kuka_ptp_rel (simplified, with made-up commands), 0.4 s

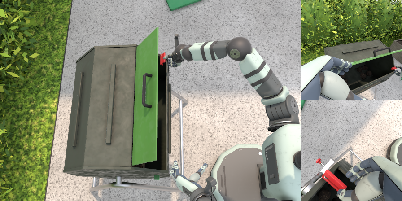R joints 136 42 -3 79 29 -23 132, 535 -564 961, 77 -24 -58, -61 -3 -79, 27, tips 13 19 105, 18 58 106, 3 59 105, -10 60 102. L joints 144 39 85 93 55 -37 16, 446 28 1342, -24 -78 -58, -96 9 27, 81, tips 13 10 103, 18 -89 104, 3 -89 105, -11 -90 102. Torso joints 743. Camera 477 143 2286, 10 -34 -94, -99 -2 -10

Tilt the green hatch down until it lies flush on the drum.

R: PTP_REL {A1 -6.06, A2 -0.57, A3 2.39, A4 -5.06, A5 -1.77, A6 -0.99, A7 0.74}
R: GRIP(12.1)
R: SET_thumb({thumb_x 0.1, thumb_y 5.2, thumb_z 0.1})
R: SET_index({index_x 0.0, index_y -6.9, index_z 0.1})
R: SET_middle({middle_x 0.0, middle_y -5.9, middle_z 0.0})
R: SET_ring({ring_x 0.0, ring_y -5.9, ring_z 0.0})
L: PTP_REL {A1 -1.73, A2 1.58, A3 -1.65, A4 9.59, A5 -7.67, A6 16.00, A7 -7.96}
